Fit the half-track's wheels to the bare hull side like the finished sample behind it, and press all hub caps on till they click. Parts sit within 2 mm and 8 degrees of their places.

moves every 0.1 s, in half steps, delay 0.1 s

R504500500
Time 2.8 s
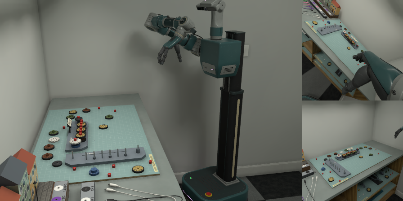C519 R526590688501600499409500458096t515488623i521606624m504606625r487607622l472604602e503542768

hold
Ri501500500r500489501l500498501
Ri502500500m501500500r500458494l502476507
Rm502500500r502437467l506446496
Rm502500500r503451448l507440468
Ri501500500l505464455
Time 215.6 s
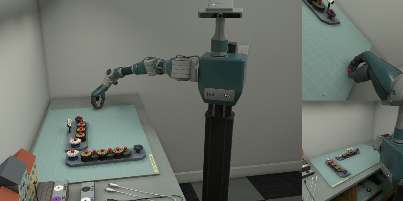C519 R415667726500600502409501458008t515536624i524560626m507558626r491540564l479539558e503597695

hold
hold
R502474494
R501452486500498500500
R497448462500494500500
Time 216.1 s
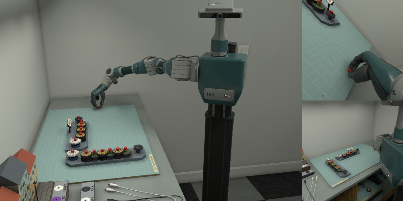C519 R415664725500600502409501458008t515536624i523560625m507558626r490541562l479539556e503596696

R493462432500488500500e505466508
R487478405500482500500e500472504
R486486389500476500500e494478500
R487488381500472500500e492480497
R493488378500470500500
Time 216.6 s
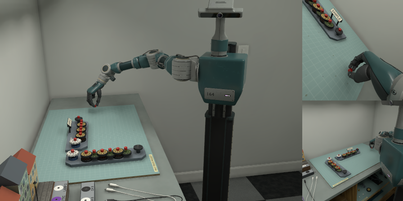C519 R412658706500600502416501446008t515536624i523560625m507558626r490541562l479539556e506587698

R497488378500468500500
R501492378500466500500
R505490379500464500500
R511488381500462500500
R515488383500460500500
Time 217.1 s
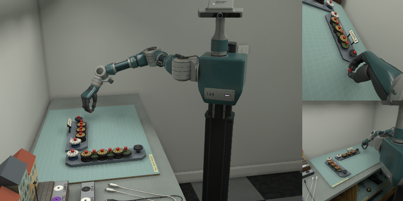C519 R412655676500600503435502424008t515536624i523560625m507558626r490541562l479539556e504583697

R520490386500460500500
R524490390498460500500t501503499m499497498r500500499e467494484
R528490392498458498500
R532492397500458498500
R535494399500460500500
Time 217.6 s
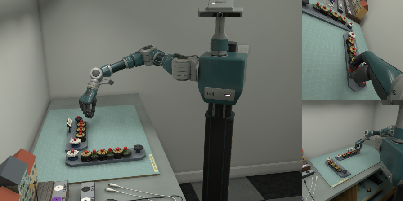C519 R417653649500600502466502406007t516536624i523559625m506557625r490541562l479539556e498581694

R539494403500460500500t500504499m500499500
R543494405498460500500
R547496406500460500500
R553498408500460500500
R557498407500458500500
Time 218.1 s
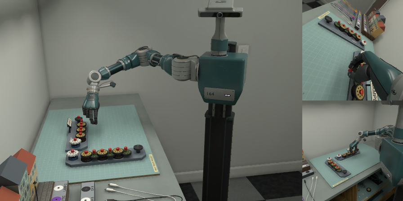C519 R427653625499600502500502400007t516536624i523559625m506557625r490541562l479539556e491581690

R563496407498460500500
R569496409500460498500
R576496410500460498500
R580496412500460500500
R584496414498462500500t499503499
